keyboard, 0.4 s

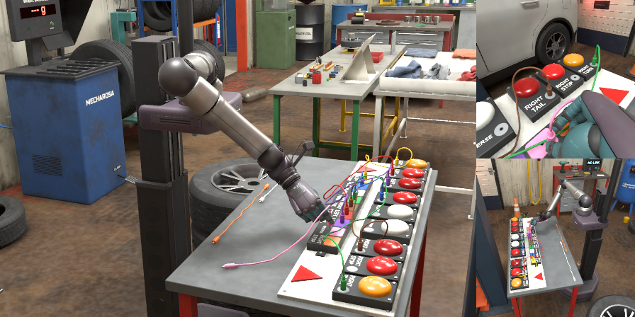R 235 686 1459, 62 78 10, 14 2 -99, 1, tips 12 35 124, 16 56 126, 7 45 63, -10 43 56, -22 42 51. Base. Camera 764, -1 33 94, 100 2 0

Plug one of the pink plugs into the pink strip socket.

> d20 f4 s2 k1 j2 x1
